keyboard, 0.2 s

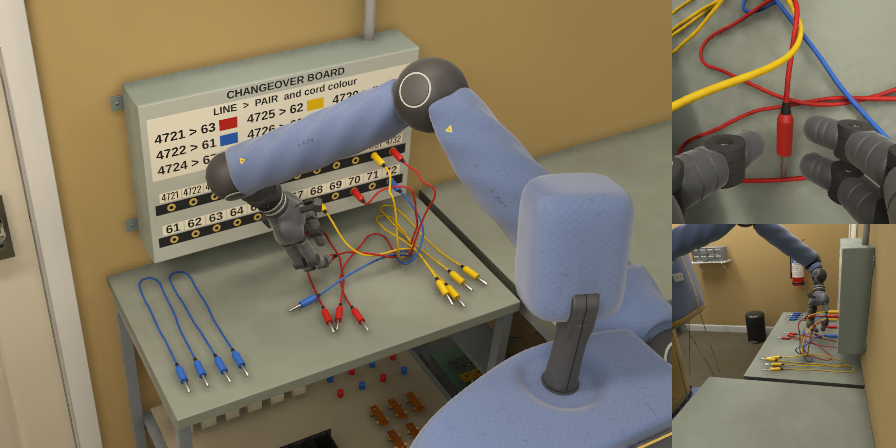R 2 1244 1574, 48 83 29, -2 34 -94, 25, tips 0 -25 176, 15 23 178, -15 23 178. Base. Camera 1312, 2 60 80, 100 -3 0

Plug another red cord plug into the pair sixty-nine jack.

> f1
